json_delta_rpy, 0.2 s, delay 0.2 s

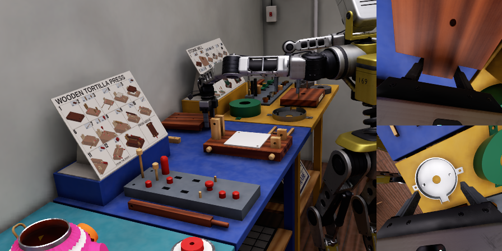R 455 103 133, -9 11 -99, 79 61 0, 100. L 486 500 28, 0 0 -100, 77 -63 0, 68. Base. Camera -1238 1037 643, 92 -23 -33, -27 -96 -9

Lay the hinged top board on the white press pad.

{"left": {"position": {"x": -10.4, "y": -10.2, "z": 0.0}, "rotation": {"roll": 0.0, "pitch": 0.0, "yaw": -0.5}, "grip": 0.53}}
